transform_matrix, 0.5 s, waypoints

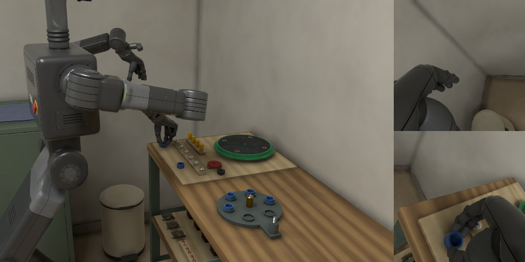R 397 122 30, 0 0 -100, 89 46 0, 21, tips 15 29 124, 24 66 125, 7 65 124, -10 41 56, -22 41 51. L 400 429 224, 0 0 -100, -85 -53 0, 96, tips 15 12 123, 21 -106 124, 4 -106 125, -13 -107 122, -28 -104 102. Base. Camera -253 -1316 668, 46 82 -35, 88 -48 3
right matrix: -0.456 0.890 0.000 0.397 0.890 0.456 0.004 0.122 0.004 0.002 -1.000 0.030; gripper: 0.021; thumb: 0.015 0.029 0.124; index: 0.024 0.066 0.125; middle: 0.007 0.065 0.124; ring: -0.010 0.041 0.056; little: -0.022 0.041 0.051
left matrix: 0.531 -0.848 -0.001 0.400 -0.848 -0.531 0.001 0.429 -0.002 0.000 -1.000 0.224; gripper: 0.096; thumb: 0.015 0.012 0.123; index: 0.021 -0.106 0.124; middle: 0.004 -0.106 0.125; ring: -0.013 -0.107 0.122; little: -0.028 -0.104 0.102
base: 0.000 0.000 0.000

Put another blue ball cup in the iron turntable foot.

right matrix: -0.452 0.892 -0.001 0.401 0.892 0.452 0.001 0.095 0.001 -0.001 -1.000 0.084; gripper: 0.006; thumb: 0.016 0.041 0.121; index: 0.023 0.058 0.123; middle: 0.006 0.060 0.123; little: -0.021 0.041 0.051
left matrix: 0.530 -0.848 -0.002 0.400 -0.848 -0.530 -0.002 0.429 0.001 0.002 -1.000 0.224
